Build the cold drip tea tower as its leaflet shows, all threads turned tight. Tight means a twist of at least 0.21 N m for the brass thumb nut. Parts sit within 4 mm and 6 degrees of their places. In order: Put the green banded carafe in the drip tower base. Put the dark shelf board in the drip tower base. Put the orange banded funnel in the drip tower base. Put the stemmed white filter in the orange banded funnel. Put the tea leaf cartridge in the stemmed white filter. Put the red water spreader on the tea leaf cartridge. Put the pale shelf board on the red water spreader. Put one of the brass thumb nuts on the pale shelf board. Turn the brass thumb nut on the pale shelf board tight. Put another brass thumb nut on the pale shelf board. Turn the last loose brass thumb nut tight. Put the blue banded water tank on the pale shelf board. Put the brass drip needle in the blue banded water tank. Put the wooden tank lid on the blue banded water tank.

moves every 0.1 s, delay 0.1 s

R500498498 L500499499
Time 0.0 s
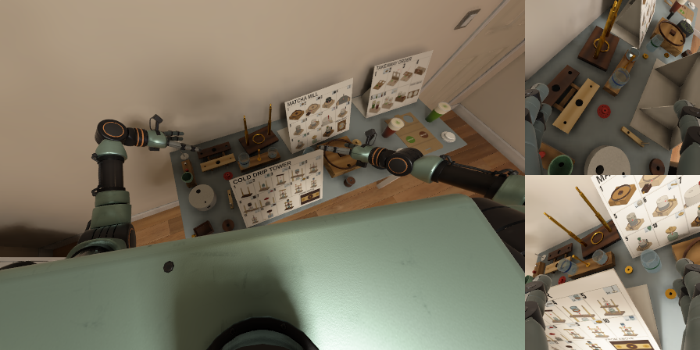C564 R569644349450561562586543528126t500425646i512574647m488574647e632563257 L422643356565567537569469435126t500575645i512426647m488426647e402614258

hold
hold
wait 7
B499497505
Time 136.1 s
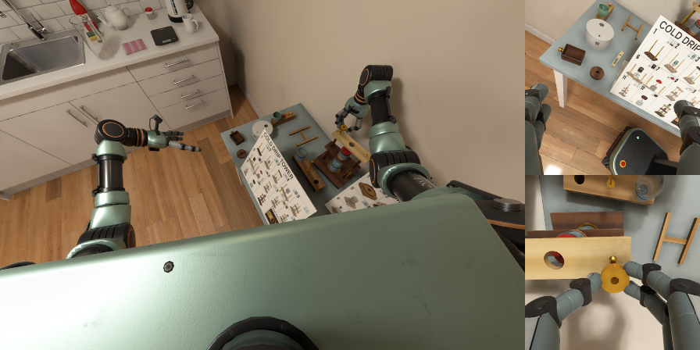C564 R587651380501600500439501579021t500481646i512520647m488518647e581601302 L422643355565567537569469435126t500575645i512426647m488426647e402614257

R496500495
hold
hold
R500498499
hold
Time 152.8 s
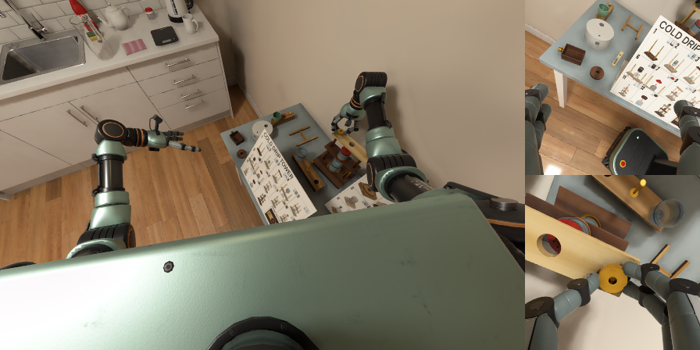C564 R585655380500600500420500560021t500479645i512518646m488517647e580603300 L422643356565567537569469435126t500575645i512426647m488426647e402614257

R500498498501560500500
R500498498501560500500
R500499498500559500500
R500499498500559500500
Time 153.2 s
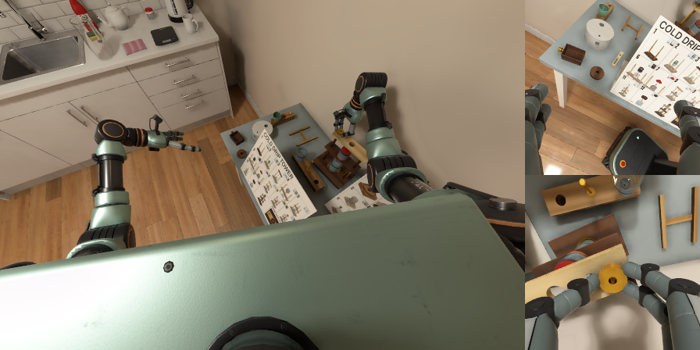C564 R585655380500600500491500600021t500479645i512518646m488517647e580603300 L422643356565567537569469435126t500575645i512426647m488426647e402614257

R500498498500561500500
R500498498500561500500
R500498498500560500500
R500499498500559500500
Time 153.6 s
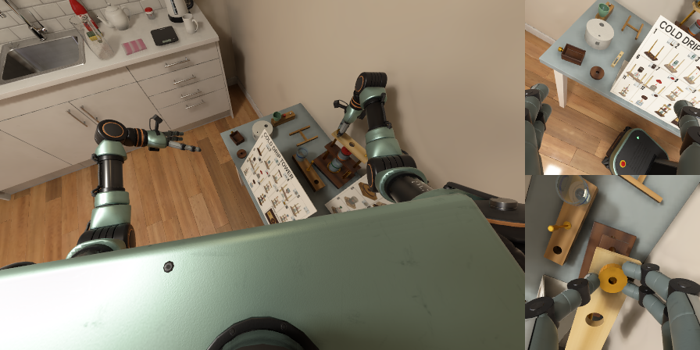C564 R585655379500600500561500580021t500479645i512518646m488517647e580603300 L422643355565567537569469435126t500575645i512426647m488426647e402614257

R500499498501560500500
R499498498501559500500
R499498498500559500500
R499499498500560500500
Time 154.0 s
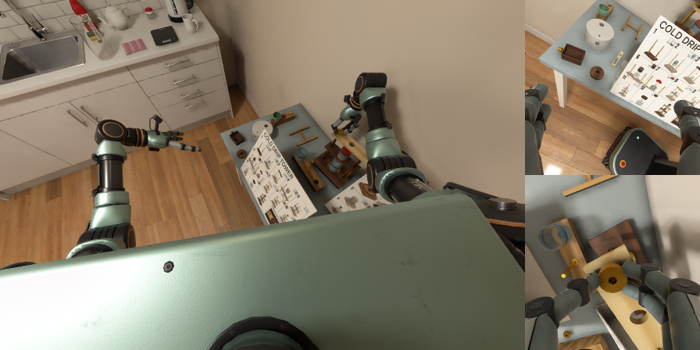C564 R585655379500600500600500508021t500479645i512518646m488517647e580603299 L422643355565567537569469435126t500575645i512426647m488426647e402614257

R499499499500559500500
R500498499500560500500
R500498499500559500500
R500499499501559500500
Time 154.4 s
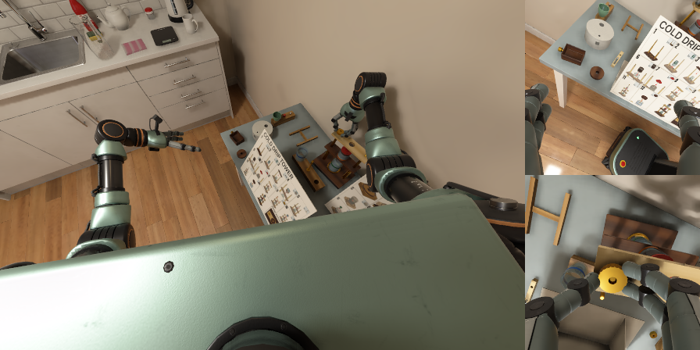C564 R585655379500600500572500431021t500479645i512518646m488517647e580603300 L422643355565567537569469435126t500575645i512426647m488426647e402614257

R500499499501555500500t500507498i500495499m500495498
R500498499500537500500t500502499i500498499m500498499
R500498499500515500500t500499500i500501500m500501500
Rt500498500i500502500m500502500
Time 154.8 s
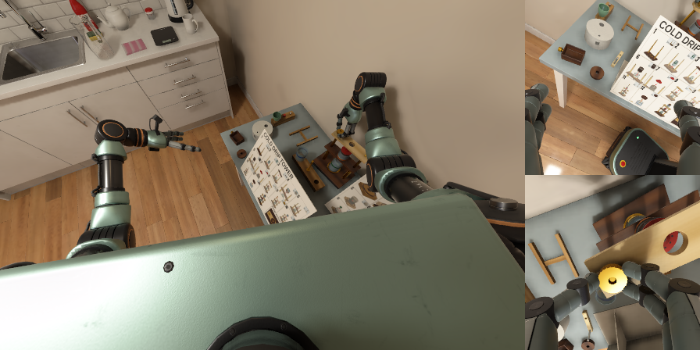C564 R585655380500600500517500402023t500478645i512518647m488518647e580603300 L422643356565567537569469435126t500575645i512426647m488426647e402614257

Rt500497500i500503500m500503500
Rt500496500i500504500m500504500
Ri500505500m500506500
Rt500499500
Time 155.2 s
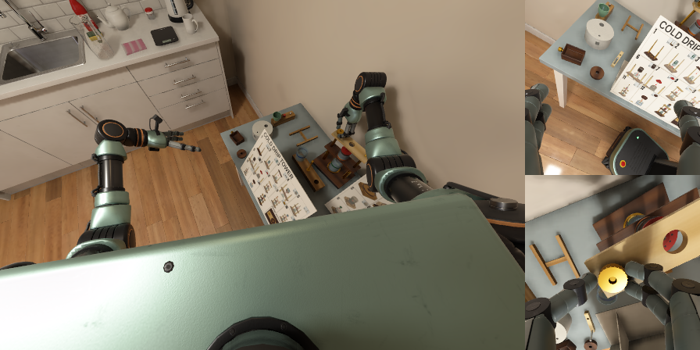C564 R585655380500600500517500402031t500474646i512523647m488522647e580603300 L422643356565567537569469435126t500575645i512426647m488426647e402614257

hold
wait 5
R499500498
hold
hold
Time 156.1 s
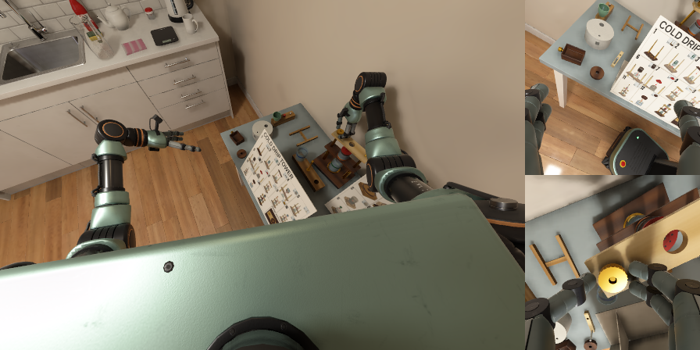C564 R584656380500600500518500402034t500474646i512525647m488525647e580603300 L422643356565567537569469435126t500575645i512426647m488426647e402614257

hold
R501499498500477500500
R501499498500454500500
R501499498500441500500
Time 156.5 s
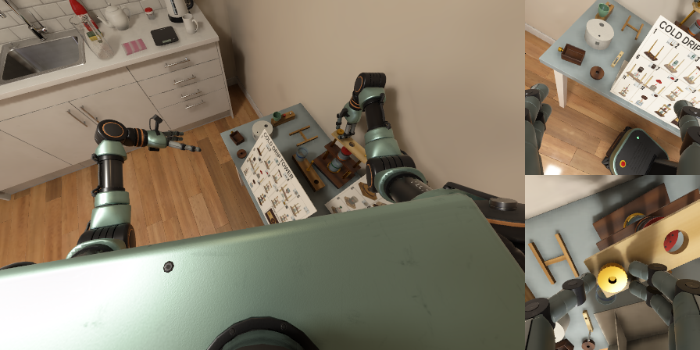C564 R584656379500600500527500404034t500474646i512525647m488525647e580603300 L422643356565567537569469435126t500575645i512426647m488426647e402614257

R500498498500441500500
R500498498500440500500
R500499499500440500500
R500499499500441500500
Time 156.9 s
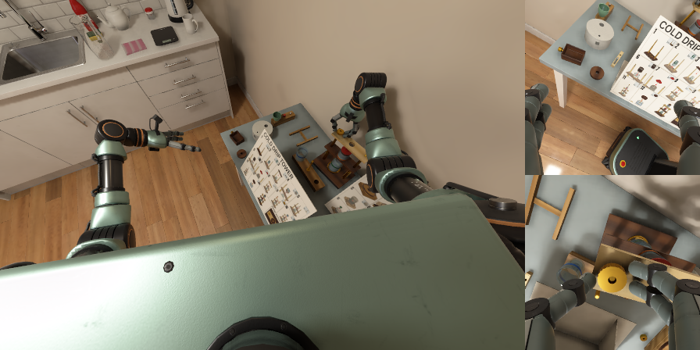C564 R585655379500600500590500456034t500474646i512525647m488525647e580603300 L422643356565567537569469435126t500575645i512426647m488426647e402614257

R500499499500440500500
R500499498500441500500
R500499498500441500500
R501498498500441500500
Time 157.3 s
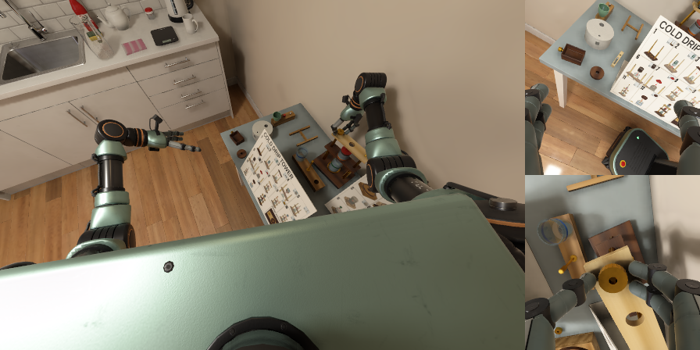C564 R585656379500600500588500547034t500474646i512525647m488525647e580603299 L422643356565567537569469435126t500575645i512426647m488426647e402614257

R501498499500441500500
R501499499500440500500
R500499499500441500500
R500499499500441500500
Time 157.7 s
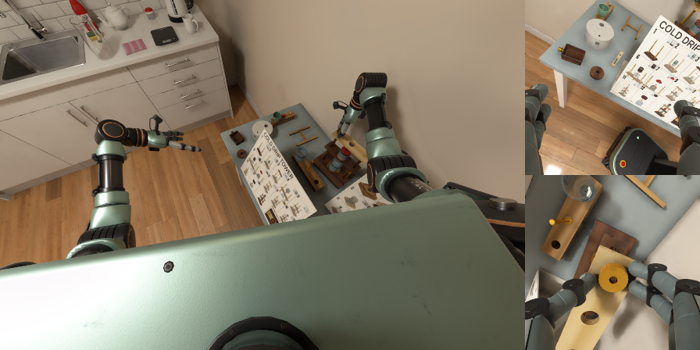C564 R585655379500600500534500594034t500474646i512525647m488525647e580603300 L422643356565567537569469435126t500575645i512426647m488426647e402614257

R500499499500440500500
R500499499500440500500
R500498499500441500500
R500498499500441500500
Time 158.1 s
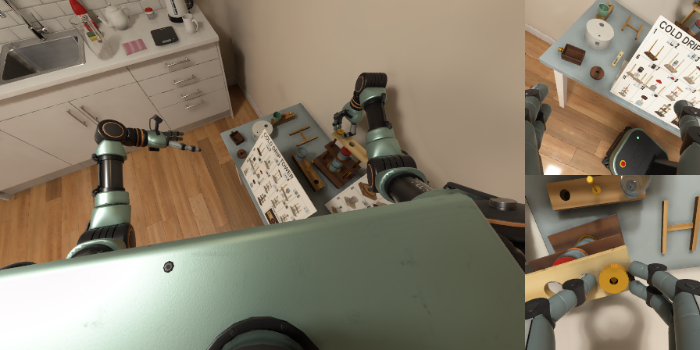C564 R585656379500600500443500582034t500474646i512525647m488525647e580603300 L422643356565567537569469435126t500575645i512426647m488426647e402614257

R500499500500441500500
R500499500500442500500
R499499499500440500500
R499499499500440500500
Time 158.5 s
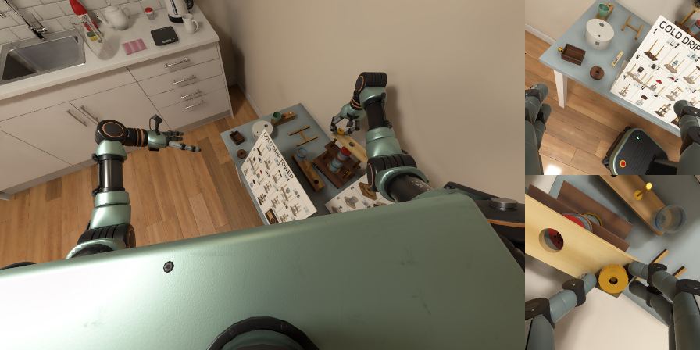C564 R585655380500600500403500525034t500474646i512525647m488525647e580603300 L422643356565567537569469435126t500575645i512426647m488426647e402614257

R499499499500441500500
R500499499500442500500
R500499499500441500500t500504500i500496500m500495500
R500499499500440500500t500505500i500495500
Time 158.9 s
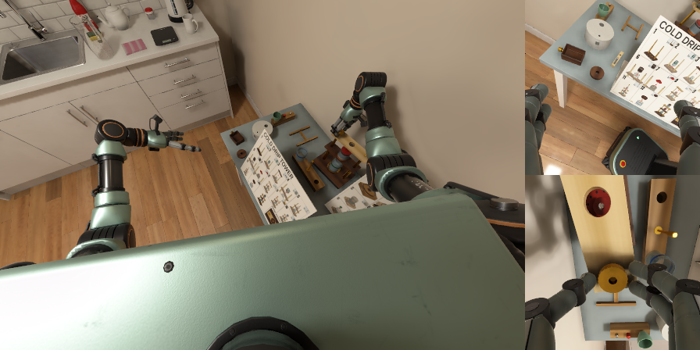C564 R585656380500600500417500444034t500474646i512525647m488525647e580603300 L422643356565567537569469435126t500575645i512426647m488426647e402614257

R499498498501445500500t500505500i500495500m500494500
R499498498501465500500t500505500i500495500m500494500
R500499498500486500500t500501500i500495500m500494500
Ri500498500m500499500
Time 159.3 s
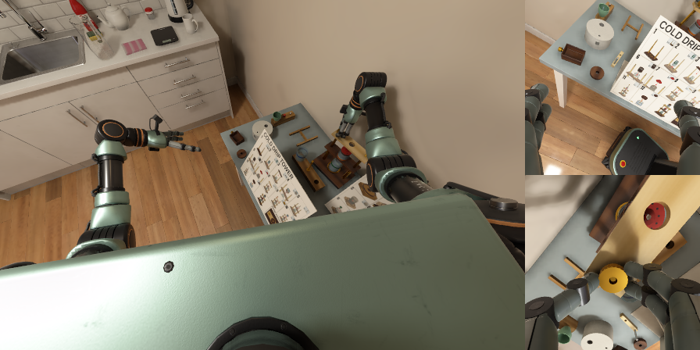C564 R585655380500600500475500403024t500478646i512520647m488519647e580603300 L422643356565567537569469435126t500575645i512426647m488426647e402614257

Rt500505499i500498499m500497499
R500499499500504500500t500509497i500496498m500495498
R500499499500523500500t500511496i500494497m500493497
R500499499500544500500i500494498
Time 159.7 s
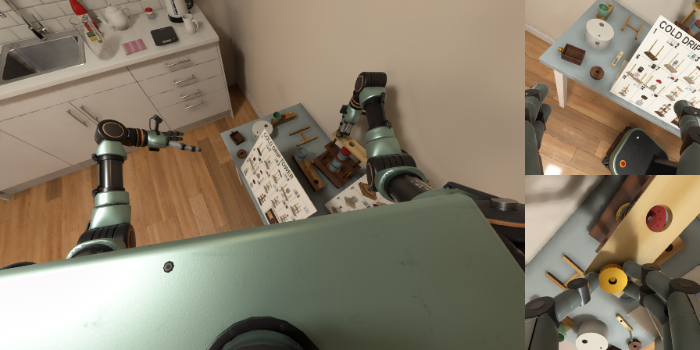C564 R585655380500600500475500403023t500479646i512519647m488518647e580603300 L422643356565567537569469435126t500575645i512426647m488426647e402614257

R500499498500556500500i500493498
R500499498500560500500m500493498
R500499498500560500500
R501499498500559500500
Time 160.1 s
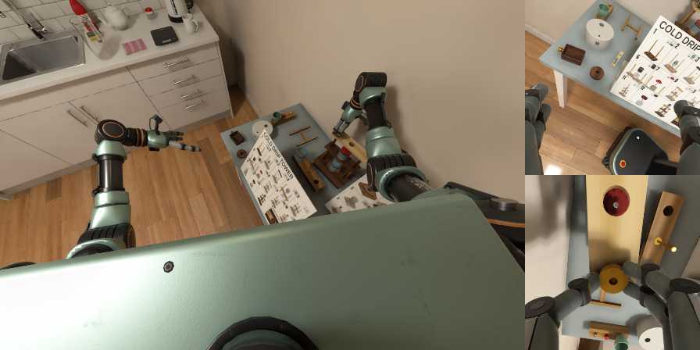C564 R585656380500600500413500451021t500480645i512518646m488518647e580603300 L422643356565567537569469435126t500575645i512426647m488426647e402614257

R501499498500560500500
R500499498500560500500
R500499498500560500500
R500499498500561500500
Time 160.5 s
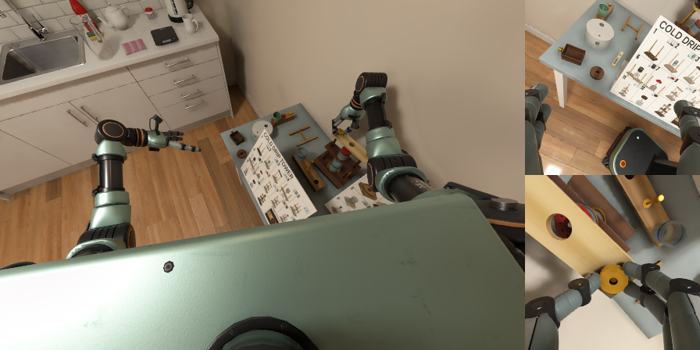C564 R585656380500600500402500522021t500480645i512518646m488518647e580603300 L422643356565567537569469435126t500575645i512426647m488426647e402614257

R500499498500559500500
R500499497500558500500
R500499497500559500500
R500499498500560500500
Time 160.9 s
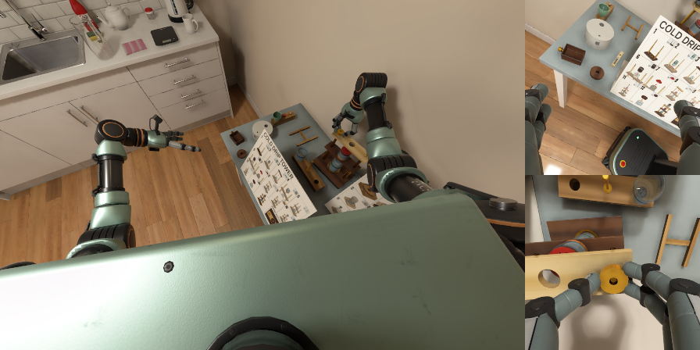C564 R585656379500600500452500588021t500480645i512518646m488518647e580603300 L422643356565567537569469435126t500575645i512426647m488426647e402614257

R500499498500559500500
R499499498500560500500
R499499498500558500500
R499499498500559500500
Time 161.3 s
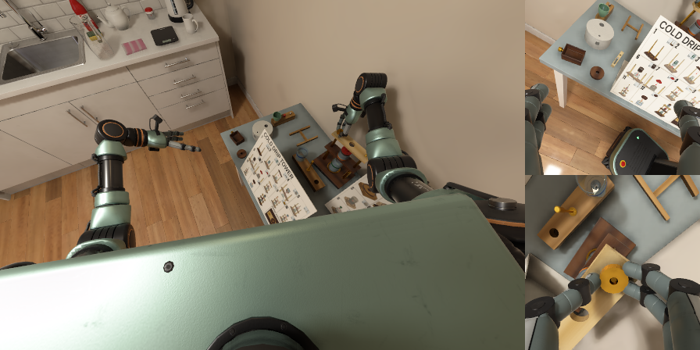C564 R585656379500600500534500594021t500480645i512518646m488518647e580603299 L422643355565567537569469435126t500575645i512426647m488426647e402614257

R499499498500559500500
R499499498500560500500
R499499498500559500500
R500499498500560500500
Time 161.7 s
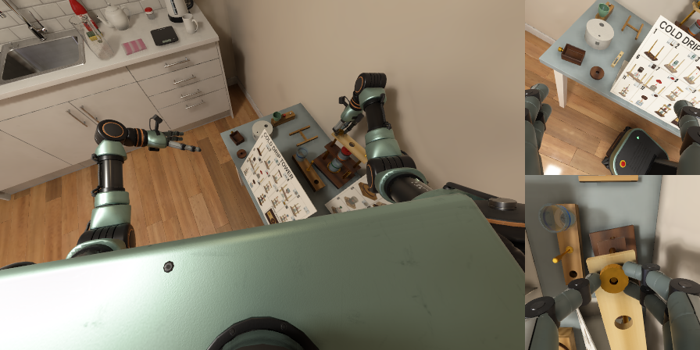C564 R584656379500600500592500539021t500480645i512518646m488518647e580603299 L422643355565567537569469435126t500575645i512426647m488426647e402614257

R500499498500560500500
R500499499500560500500
R500499499500560500500
R500499499500560500500
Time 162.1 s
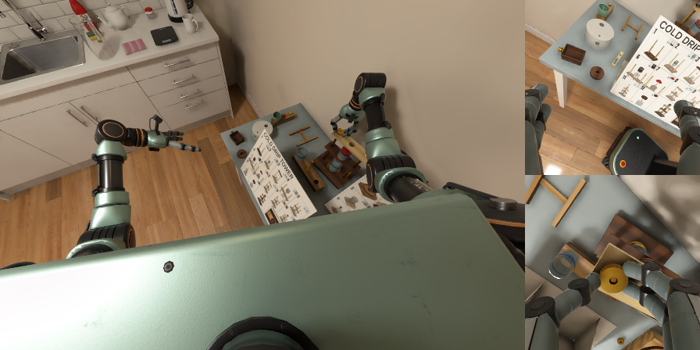C564 R584656379500600500590500457021t500480645i512518646m488518647e580603299 L422643355565567537569469435126t500575645i512426647m488426647e402614257

R500499499500560500500
R500499499500556500500t500507498i500495499m500494498
R500499498500537500500t500502499i500498499m500498499
Rt500499500i500501500m500501500
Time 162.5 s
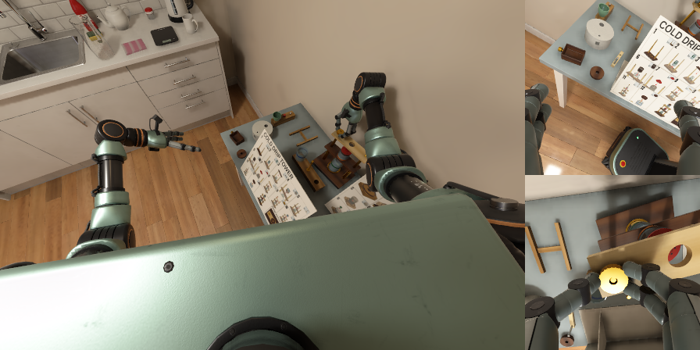C564 R584656380500600500530500404021t500480645i512518646m488518647e579603300 L422643355565567537569469435126t500575645i512426647m488426647e402614257

Rt500498500i500502500m500502500
Rt500497500i500504500m500504500
Rt500496500i500505500m500505500
Rt500496500m500506500
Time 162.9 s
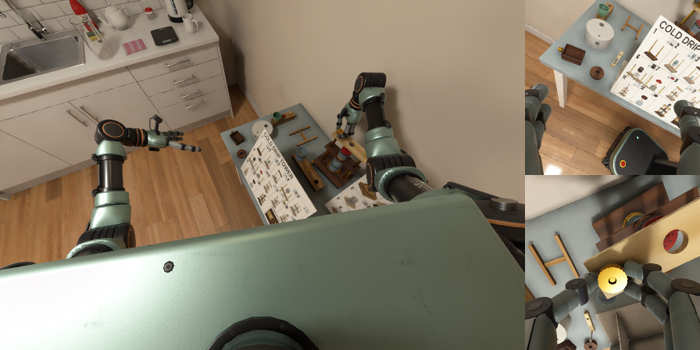C564 R585656380500600500517500401026t500477646i512520646m488520647e580603300 L422643356565567537569469435126t500575645i512426647m488426647e402614257

Rt500498500i500503500m500504500
hold
hold
R500498499501478500500
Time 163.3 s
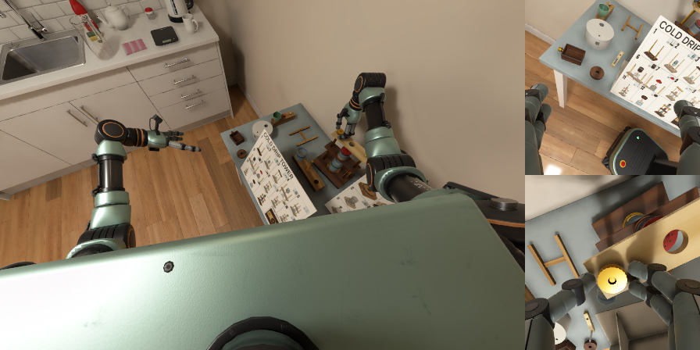C564 R585656380500600500517500401034t500473646i512524646m488525647e580603300 L422643356565567537569469435126t500575645i512426647m488426647e402614257

R500498499501455500500
R500499498500443500500
R500499498500442500500
R500499498500443500500
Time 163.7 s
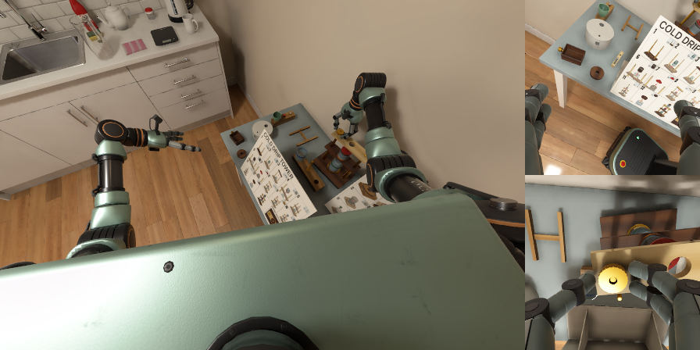C564 R585656380500600500563500422035t500473646i512525646m488525647e580603300 L422643356565567537569469435126t500575645i512426647m488426647e402614257

R500498498500443500500
R500499498500441500500
R500499499500441500500
R500499499500443500500
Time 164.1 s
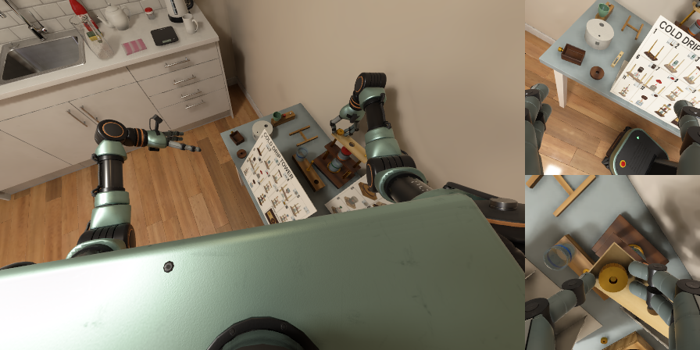C564 R584656379500600500600500493035t500473646i512525646m488525647e580603300 L422643356565567537569469435126t500575645i512426647m488426647e402614257

R500498499501443500500
R501498498501443500500
R501499498500442500500
R500499498500443500500
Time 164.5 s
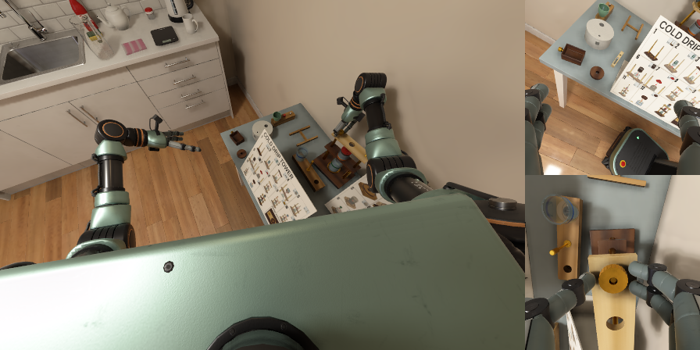C564 R585656379500600501573499568035t500473646i512525646m488525647e580603299 L422643356565567537569469435126t500575645i512426647m488426647e402614257

R500499499500441500500
R501499499500442500500
R500499499500442500500
R500499499500443500500
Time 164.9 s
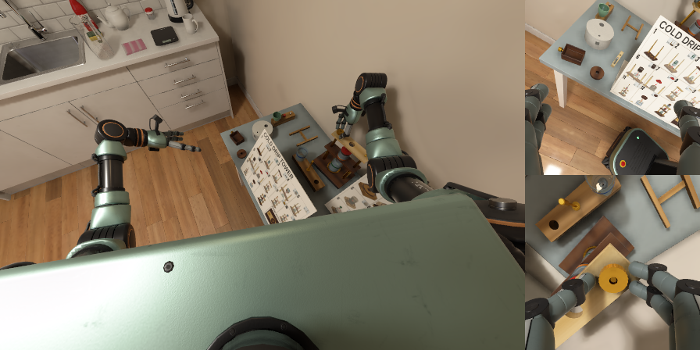C564 R585656379500600500500500600035t500473646i512525646m488525647e580603300 L422643356565567537569469435126t500575645i512426647m488426647e402614257

R500498499500442499500
R500498499500441499500
R500499499500441500500
R500499500500442500500
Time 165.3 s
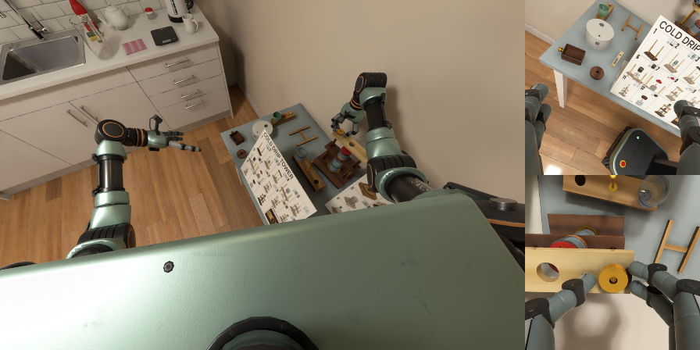C564 R585656379500600500420500560035t500473646i512525646m488525647e580603300 L422643356565567537569469435126t500575645i512426647m488426647e402614257

R500499500500443500500
R499499499500442500500
R499499499500442500500
R499499499500443500500
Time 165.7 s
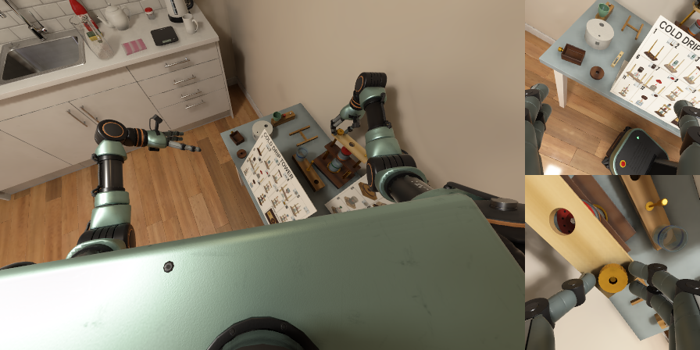C564 R585656380500600500400500493035t500473646i512525646m488525647e580603300 L422643356565567537569469435126t500575645i512426647m488426647e402614257

R500499499500442500500t500504500i500496500m500496500
R500498499500443500500t500505500i500495500m500495500
R500498499501445500500t500505500m500495500
R500499498501464500500t500505500i500495500m500495500
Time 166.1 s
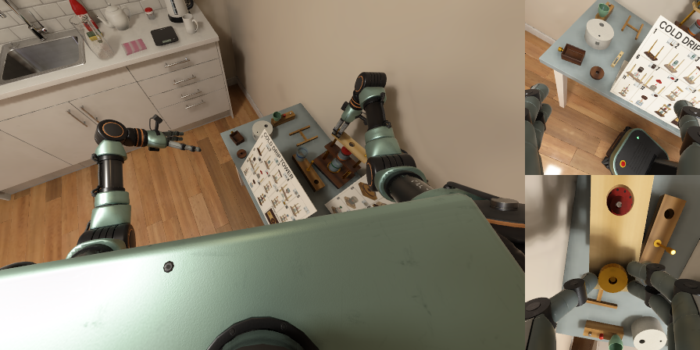C564 R585656380500600500436500423029t500476646i512522646m488523647e580603300 L422643356565567537569469435126t500575645i512426647m488426647e402614257

R500499498t500505500i500495500m500495500
R499499498500498500500t500500499i500495500m500495500
R499499499t500503499i500499499m500499499
Rt500506498i500497499m500497499
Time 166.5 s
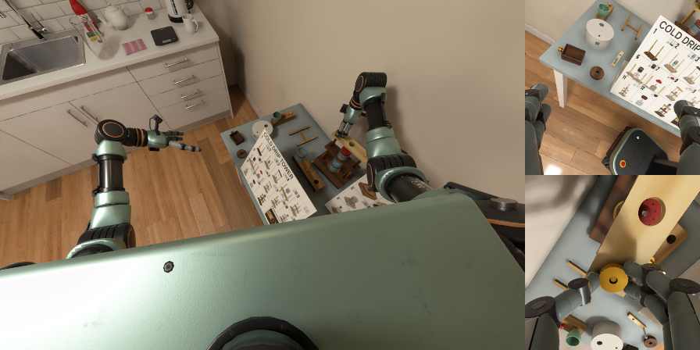C564 R585656380500600500463500407023t500478646i512519647m488518647e580603300 L422643356565567537569469435126t500575645i512426647m488426647e402614257

R500499499500504500500t500510497i500495498m500495498
R500499499500522500500t500510497i500493498m500494498
R500499498500542500500m500493498
R500499498500553500500
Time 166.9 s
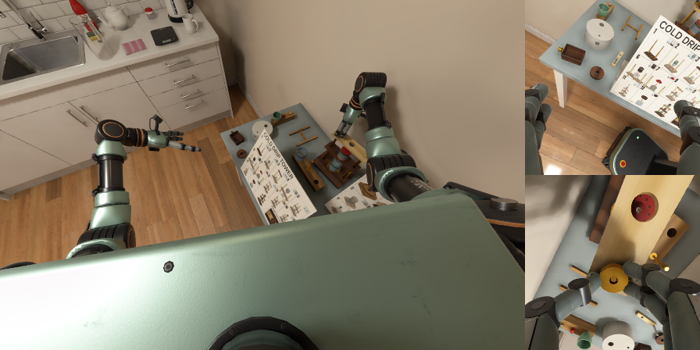C564 R585656380500600500438500422021t500480645i512519647m488518647e580603300 L422643356565567537569469435126t500575645i512426647m488426647e402614257

R500499498500555500500
R500499498500556500500m500494498
R500499498500555500500
R500499498500555500500
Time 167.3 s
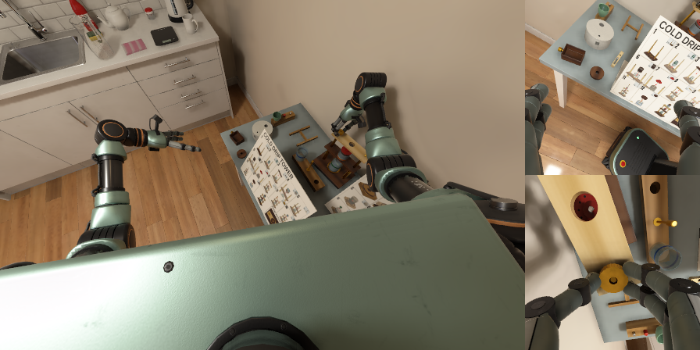C564 R585656380500600500401500489021t500480645i512518647m488518647e580603300 L422643356565567537569469435126t500575645i512426647m488426647e402614257

R500499498500554500500
R500499498500556500500
R500499498500556500500
R500499498500556500500
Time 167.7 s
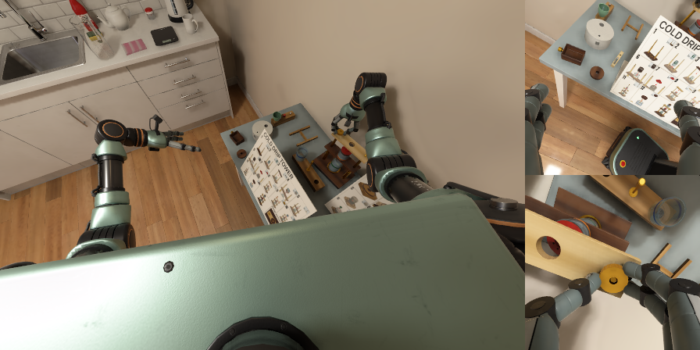C564 R585656380500600500416500554021t500480645i512518647m488518647e580603300 L422643356565567537569469435126t500575645i512426647m488426647e402614257

R500499498500555500500
R500499497500556500500
R500499497500556500500
R499499498500555500500
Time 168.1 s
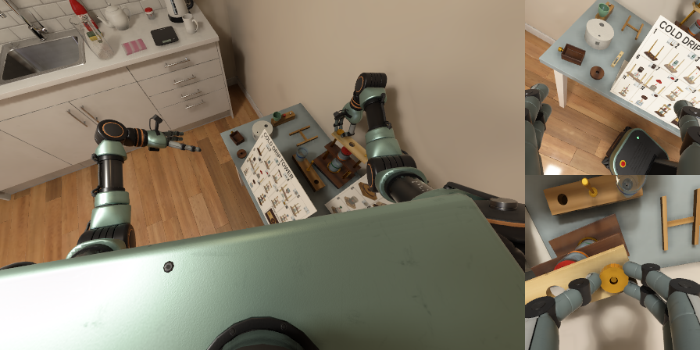C564 R585656379500600500478500598021t500480645i512519647m488518647e580603300 L422643356565567537569469435126t500575645i512426647m488426647e402614257

R499499498500556500500
R499499498500556500500
R499499498500553500500
R499499498500535500500
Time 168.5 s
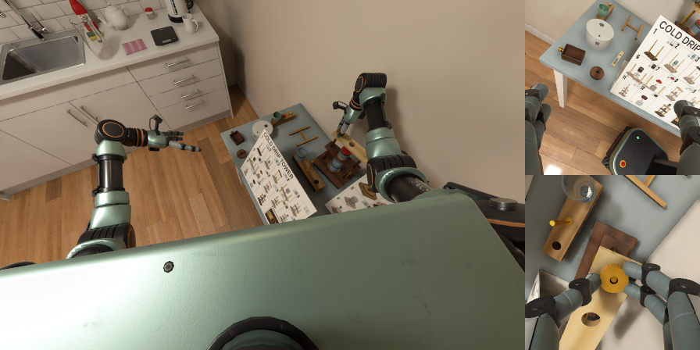C564 R585656379500600500561500580021t500480645i512519647m488518647e580603300 L422643356565567537569469435126t500575645i512426647m488426647e402614257

hold
R500499498
R500499498500500500500
R500499498500502500500t500511496i500491497m500491497
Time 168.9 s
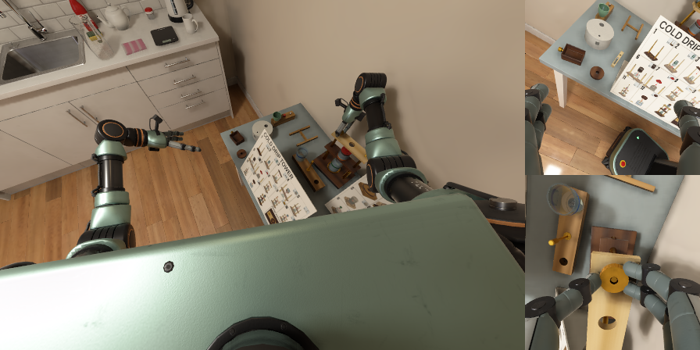C564 R585656379500600500570500572021t500480645i512519647m488518647e580603299 L422643355565567537569469435126t500575645i512426647m488426647e402614257

R500499498500509500500t500519492i500485494m500485494
R500499498500516500500t500524489i500480492m500480492
R500499498500520500500t500524489
R499498498500519500500i500480492
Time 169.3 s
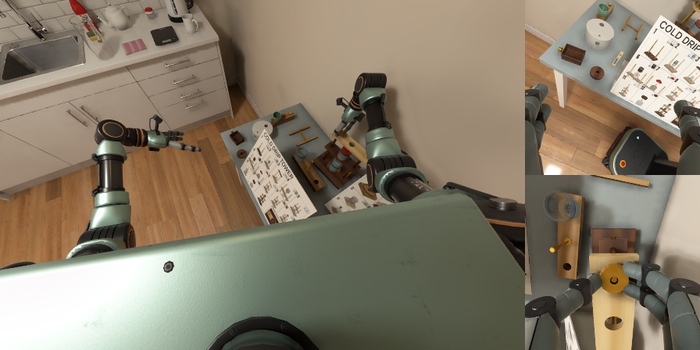C564 R585656379500600500582500557020t500481645i512518646m488517646e580603299 L422643355565567537569469435126t500575645i512426647m488426647e402614257

R499498498500512500500
hold
R500498498500501500500
hold
